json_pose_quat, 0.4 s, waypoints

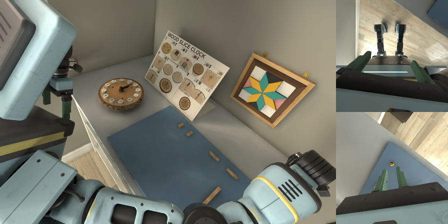R 388 -778 69, 1 2 -100, -94 -34 -2, 24. L 284 -26 176, -38 1 -93, -22 -97 8, 110. Base. Camera 62 -487 624, 66 20 -73, 41 -91 12
{"right": {"position": [0.388, -0.778, 0.069], "rotation": [0.011, -0.819, 0.574, 0.001], "gripper": 0.024}, "left": {"position": [0.284, -0.026, 0.176], "rotation": [0.017, 0.975, -0.114, -0.192], "gripper": 0.110}, "base": [0.000, 0.000, 0.000]}

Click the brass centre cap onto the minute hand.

{"right": {"position": [0.389, -0.780, 0.024], "rotation": [0.006, -0.816, 0.577, -0.001]}}
